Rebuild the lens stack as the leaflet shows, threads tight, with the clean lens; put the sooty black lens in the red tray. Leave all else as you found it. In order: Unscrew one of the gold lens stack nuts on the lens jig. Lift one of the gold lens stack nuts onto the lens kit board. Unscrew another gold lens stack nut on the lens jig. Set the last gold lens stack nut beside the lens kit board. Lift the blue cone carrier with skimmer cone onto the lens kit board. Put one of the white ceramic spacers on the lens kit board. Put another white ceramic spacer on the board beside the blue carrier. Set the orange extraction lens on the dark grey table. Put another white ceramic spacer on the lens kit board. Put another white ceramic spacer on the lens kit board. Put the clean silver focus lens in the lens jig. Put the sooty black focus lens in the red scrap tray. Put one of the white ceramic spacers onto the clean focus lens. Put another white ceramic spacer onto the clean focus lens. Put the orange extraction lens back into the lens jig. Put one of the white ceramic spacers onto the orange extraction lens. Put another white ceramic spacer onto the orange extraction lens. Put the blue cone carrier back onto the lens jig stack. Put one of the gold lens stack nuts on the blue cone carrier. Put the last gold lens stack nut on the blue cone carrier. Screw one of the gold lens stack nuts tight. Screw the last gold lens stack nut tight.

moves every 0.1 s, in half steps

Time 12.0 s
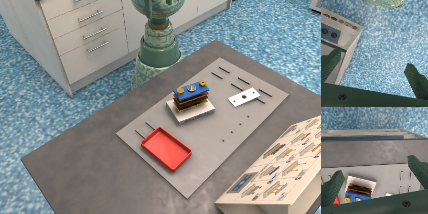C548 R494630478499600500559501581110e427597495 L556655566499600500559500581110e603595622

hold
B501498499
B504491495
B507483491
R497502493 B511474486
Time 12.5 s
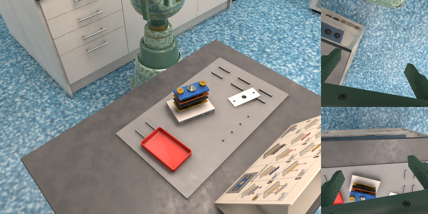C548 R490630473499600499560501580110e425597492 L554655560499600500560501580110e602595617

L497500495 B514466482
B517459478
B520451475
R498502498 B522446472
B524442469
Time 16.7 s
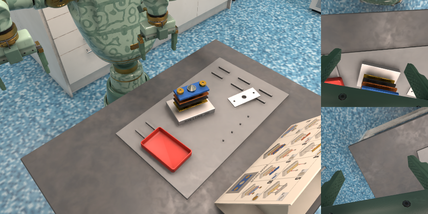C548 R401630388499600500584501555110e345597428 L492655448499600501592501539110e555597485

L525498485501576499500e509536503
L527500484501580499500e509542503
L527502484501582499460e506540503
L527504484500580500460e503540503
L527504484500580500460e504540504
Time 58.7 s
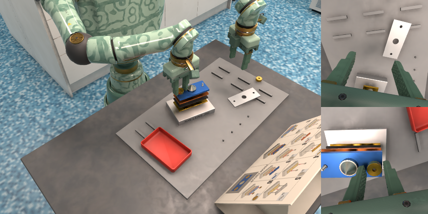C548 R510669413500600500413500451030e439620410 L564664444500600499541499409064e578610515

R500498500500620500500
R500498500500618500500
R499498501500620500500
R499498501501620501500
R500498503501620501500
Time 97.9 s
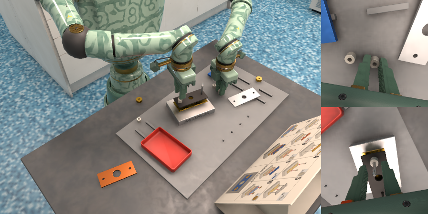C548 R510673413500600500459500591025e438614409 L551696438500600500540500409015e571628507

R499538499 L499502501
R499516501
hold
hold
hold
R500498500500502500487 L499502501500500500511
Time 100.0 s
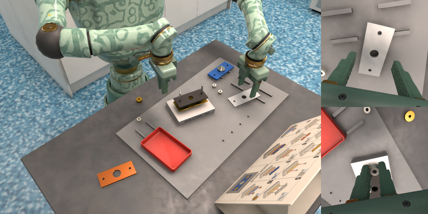C548 R494669412501600500459500591015e422610403 L573687431500600500541500409062e570623503

R449576501
R459582499
R473576499
R486560500
R494538500
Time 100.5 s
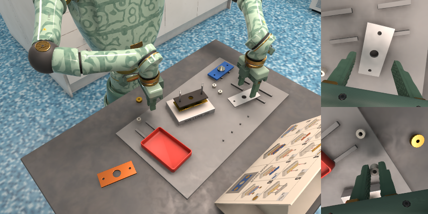C548 R485689412500600501459499591015e414622402 L573687431500600499541499409062e570623503

R497516500
hold
hold
hold
R501518501 L494518497504500493497
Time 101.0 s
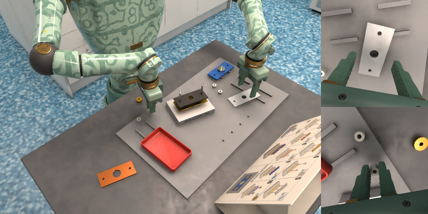C548 R484691412500600500459500591015e414623403 L574687431501600500541499409061e570623503

R501536501 L489536495507500487500
R500532500499500501500 L490544496
R500514500 L497540500
L501528504
L500514503
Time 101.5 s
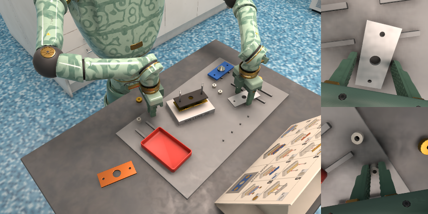C548 R485697412499600500459500591015e415627404 L572697430506600503541500409059e567627500

R499500501
hold
L500498500
R499500501500500500511 L500498500500500500484
hold
hold
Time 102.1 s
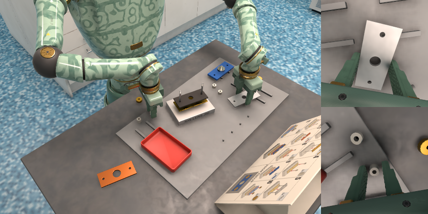C548 R485697412500600500459500591026e415627404 L572697430506600503541500409050e566628500

hold
R500496500
R500478500 L499498501500500500493
R500456500
R504432501
R510418504500500500538
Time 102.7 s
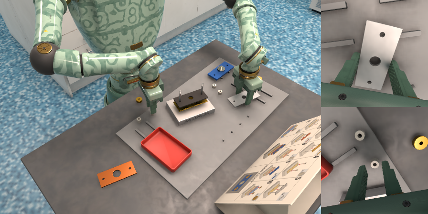C548 R485688412500600500460500591026e414621402 L572697430505600503541500409050e566628500

R524412507
R537414508
R552420509
R564432512
R577446513
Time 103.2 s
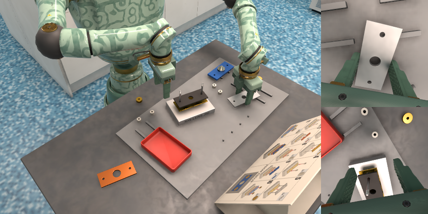C548 R497666414500600500460500591064e425608403 L572697430505600503541500409050e566628500

R584460514
R588478516
R586498514
R565518510
R538530506 L500498500
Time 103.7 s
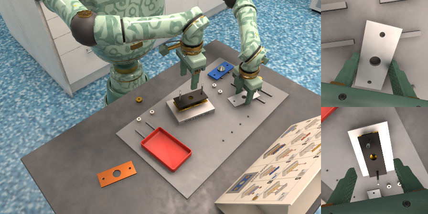C548 R517662417499600500459499591064e447606413 L572697430505600503541500409050e566628500

R514522503
R503510500
hold
hold
hold
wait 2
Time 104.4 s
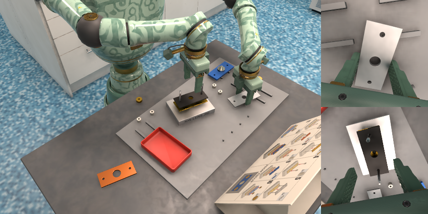C548 R521666417500600500460500591064e448608414 L572697430505600503541500409050e566628500

R497500500
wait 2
R499498501
hold
R499516501500500500497
R499548501
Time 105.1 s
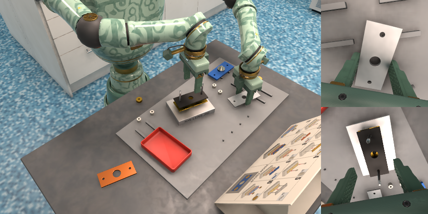C548 R520667417500600500460500591062e448609414 L572697430505600503541500409050e566628500

R499570499
R499574499
R499556501499498499500
R499528501
R500508500
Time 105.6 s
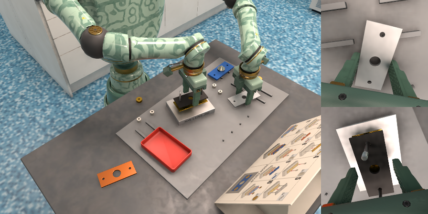C548 R520683417500600500459500591061e448618415 L572697430505600503541500409050e566628500

hold
hold
R499498501500500500482
hold
hold
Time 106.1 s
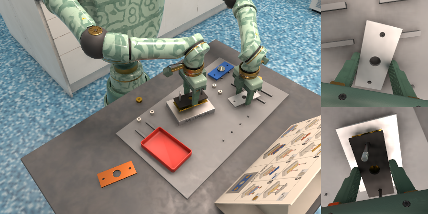C548 R520683417500600500459500591050e448619415 L572697430505600503541500409050e566628500

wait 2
R499500501500500500493
R499496501
R499476501
R500454500
R499440501
R499434501
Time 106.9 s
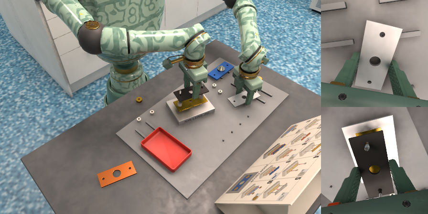C548 R520675417500600500459500591050e448614414 L572697430505600503541500409050e566628500

R499434501
R497438497500502500500
R488452480500514500500
R481468462500528500500 L499496501
R474486449500536500500 L499482501
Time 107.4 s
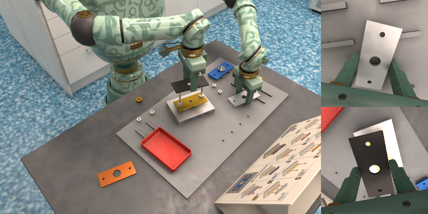C548 R517661411500600500472501596050e445605412 L572697430505600503541500409050e566628500

R471498444500536500500 L497464500
R469508442500536500500 L490436499
R469512442500536500500 L482412496
R468516441500538500500 L465400491499500501500e508444494
R469518442500538500500 L447406488500500503500e500446486
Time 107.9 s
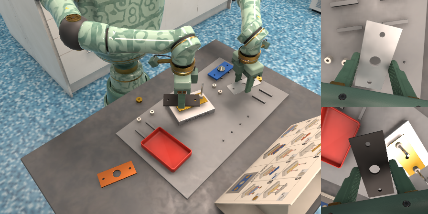C548 R509664395500600500507500600050e438606408 L567677429505600502541499409050e569618500

R471520444500536500500 L432416484500500503500e493450482
R472524445500536500500 L421426481499500504500
R472528448500536500500 L413438480
R474530449499536499500 L406448479500500503500
R475534451499536499500 L399462477500500503500
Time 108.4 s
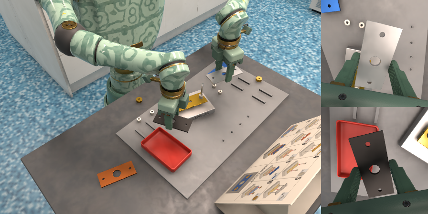C548 R502672381500600500541500591050e435609407 L544661424503600501541500409050e565607493

R475538454500536500500 L398474476
R480546461500536500500 L398494476497500503500
R484548468499536499500 L404510479497500503500
R490544482499530501500 L430530485
R494534492499522501500 L460538492500500503500
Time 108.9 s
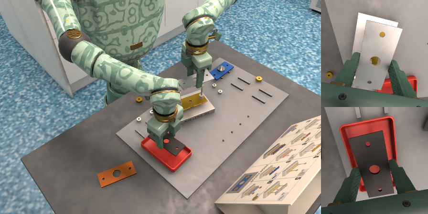C548 R497684372500600500565500576050e435616407 L522662418501600501541500409050e554606483

R499518499499512499500 L484528499
R501504501 L496508501499500501500
R500498503500500500500
L500496503
hold
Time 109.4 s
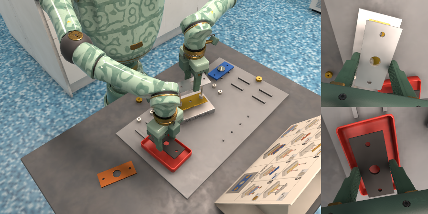C548 R497687372500600500569500572050e436618408 L520666418500600500541500409050e553609482

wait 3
R500496503
hold
hold
R499496501
hold
L497502500
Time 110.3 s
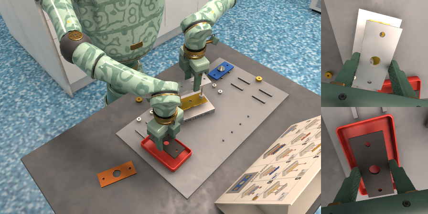C548 R497687372500600500569500572050e436618408 L520666418500600500541500409050e553609482

L494512500
L493518502499500501500
L494516500
L499510501
hold
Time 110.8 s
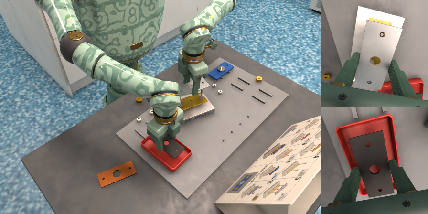C548 R497687372500600500569500572050e436618408 L519670418499600500541500409050e553612482

hold
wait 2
R499516501 L499524501
R499534501e510514507 L499550501
R500540500e511518508 L500558500
R499534499e509518508 L500550500
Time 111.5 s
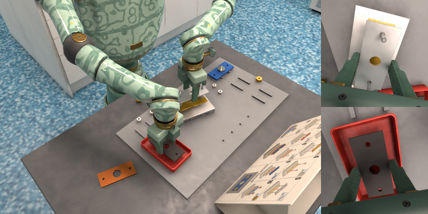C548 R497693372500600500569500572050e437620409 L519679418499600500541501409050e552617482

R497524500 L500532503
R500508500499500499510 L499514501500500500510
R499502501500498500505
hold
R499500501500500500500
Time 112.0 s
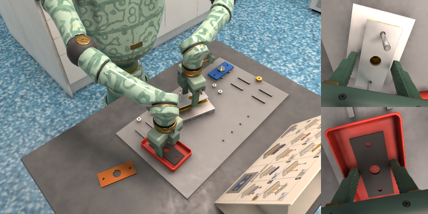C548 R497696372500600500569500573055e438622410 L519684418499600500541501409060e551620482

R500494500 L501494501
R500468500 L500468503
R499446504500498500500 L499438501
R495452517500486500500 L499420501
R489472531500472500472 L503420506500500500467
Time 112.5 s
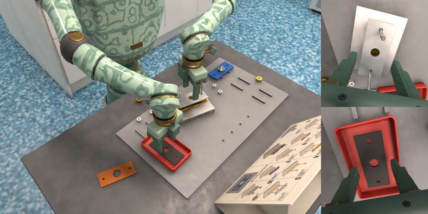C548 R497688373500600500565500576055e435618407 L519673418499600500541500409060e553613482

R486484540500466500500 L530434521
R485492544500464500500 L560454539
R485496547501462501500 L580484553
R485496547501462501500e473492491 L587510560
R485498547500464500500e474492492 L586536558501502499500
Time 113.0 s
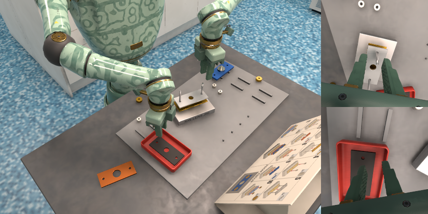C548 R493686385500600500537500593027e425616404 L535664428499600500541500409027e566609494

R484498545500464500500 L577556553
R484500546501464501500 L564576543
R487500545501464501500 L547588532
R485502544500464500500 L529582519
R484502546500462500500 L513564510
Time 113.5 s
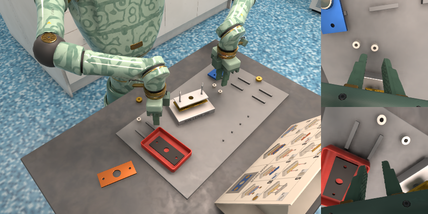C548 R489686397500600499503501600027e419616402 L550684438499600500540500409027e573621507

R484502546501462501500 L503534503
R485502544501464501500
R487504545500464500500 L499500501499500499500
R487504545500466500500
R488506536500472500500
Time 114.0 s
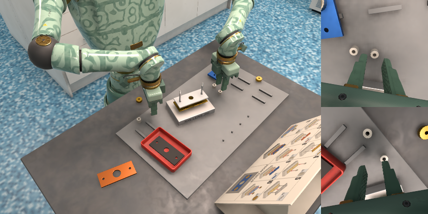C548 R486687409500600499469501595027e415617402 L551688438500600500540500409027e572623507

R491506527501478501500
R495504514501488501500
hold
hold
hold
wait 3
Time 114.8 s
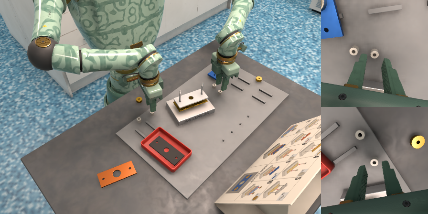C548 R485688412500600500460500591027e415618402 L551688438500600500540500409027e572623507

R500500500
hold
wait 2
R501528501 L501530501
R501554501 L501554501
R501546501 L501544501
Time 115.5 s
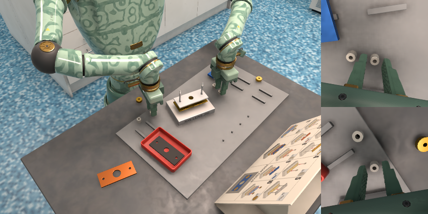C548 R485696412499600500460500591027e416622403 L551696438500600500540500409027e571627507

R500518500 L500518500500500500500
hold
R499500501
R500500500501500499485 L499500501500500500485
hold
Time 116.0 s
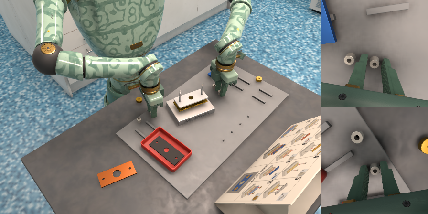C548 R485697412500600501460500591015e415623403 L551697438500600500540500409015e571628507

hold
hold
R499496501
R499484501
R501466501
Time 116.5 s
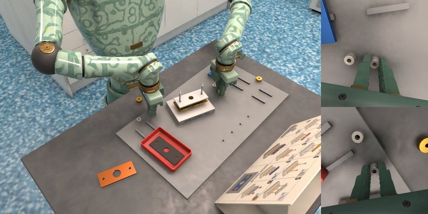C548 R485694412500600501460500591016e415623403 L551697438500600500540500409015e571628507

R510440501
R518422501
R531416502
R544416504
R552416503
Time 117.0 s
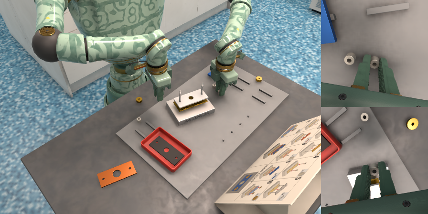C548 R492676412500600501460500592016e420611402 L551697438500600500540500409015e571628507

R557420502
R561428503
R565438505
R555468503499498499500
R540498502
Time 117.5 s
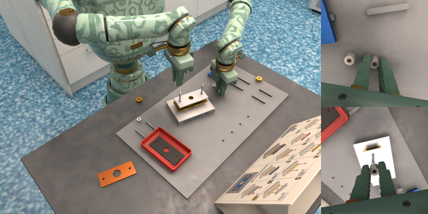C548 R509659413500600501459500591016e436601407 L551697438500600500540500409015e571628507

R520508500
hold
hold
hold
R499518501
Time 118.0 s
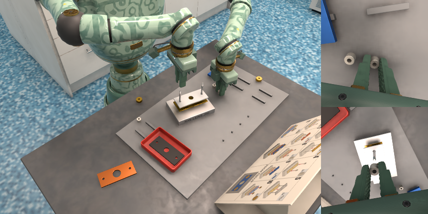C548 R510660413501600500459500591016e438602408 L551697438500600500540500409015e571628507

R497534500499500501500
R499532499
R500520500500500500500
R500516503
R499514501
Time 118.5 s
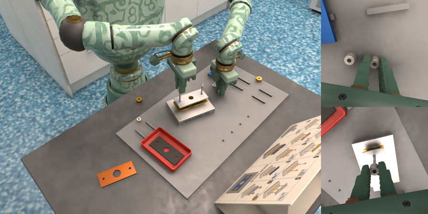C548 R510668413500600500459500591016e438606408 L551697438500600500540500409015e571628507

R499510501
hold
hold
hold
R500522500
R500546500
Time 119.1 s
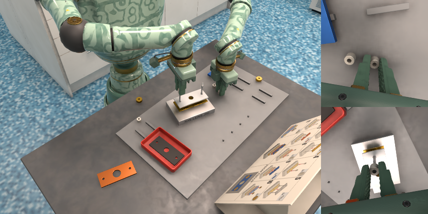C548 R510671413500600500459500591016e438609408 L551697438500600500540500409015e571628507

R499554501
R499548501
R499530501
R500512500
hold
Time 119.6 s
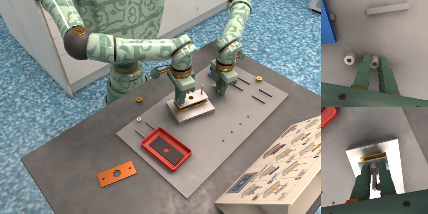C548 R510681413500600500459500591015e439615409 L551697438500600500540500409015e571628507

R499500501500500500511
hold
hold
hold
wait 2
R500494500 L500496500
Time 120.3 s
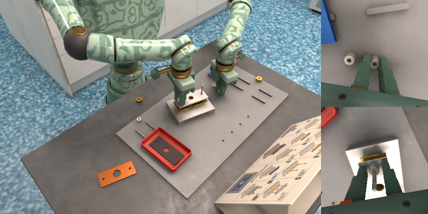C548 R510681413500600500459500591026e439615409 L551697438500600500540500409015e571628507

R500474500 L500484500
R499450501 L497466500
R499434501 L490442496
R496430496 L483424489
R476446473 L473418479
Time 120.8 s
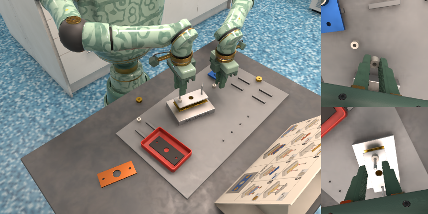C548 R510666412500600500459500591026e438607408 L549683437500600500540500409015e572622506

R453468448500500500536 L463420472
R438492429 L454422467
R432512423 L451428464
R432524423 L448432461500498500500
R435528423 L448440461
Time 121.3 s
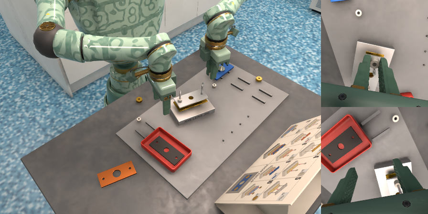C548 R493668393500600500459500591062e422608403 L536663427500600500541500409015e566610495

R434530422 L454462467
R434532425 L466486475
R435534426 L481498488
R437536427
R437536427
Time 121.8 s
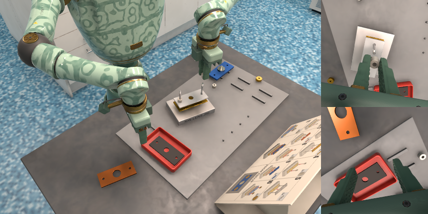C548 R475677372500600501459499591062e410614401 L530660423500600500541500409015e560606489

R435536426
R435538426e480516500
R440540430e490516502
R451534441
R465526458
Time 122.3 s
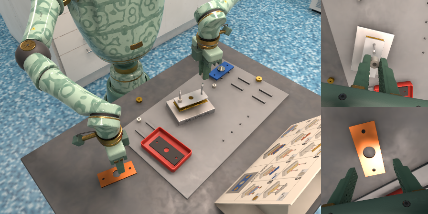C548 R460687355500600501459499591062e406620402 L530660422500600500541500409015e560606489

R481516479
hold
hold
R500498500
hold
hold
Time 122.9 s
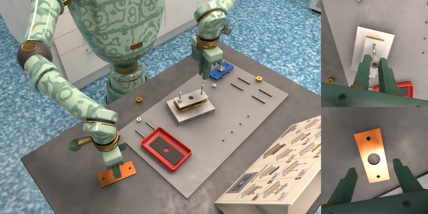C548 R457689352500600500459500591062e406621402 L530660423500600500541500409015e560606489

L500516500
L499532501
L499530501
L500520500
L500516500
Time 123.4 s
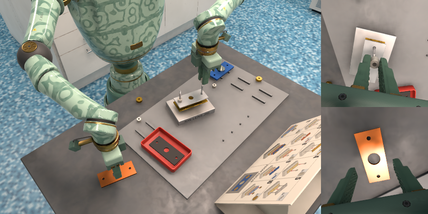C548 R458689352500600500459500591062e406621402 L530666422500600500541500409015e560610488

L499514501
L500510503
hold
hold
hold
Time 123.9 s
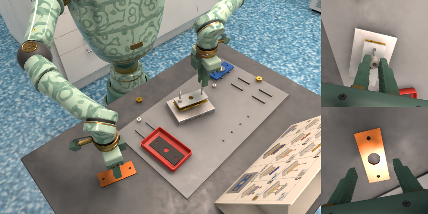C548 R458689352500600500459500591062e406621402 L530669423500600500541500409015e560612489

R499520501499500499497 L500522500
R500542500 L500546500
R501548499 L500554500
R501542499 L500548500
R499526501 L499530501
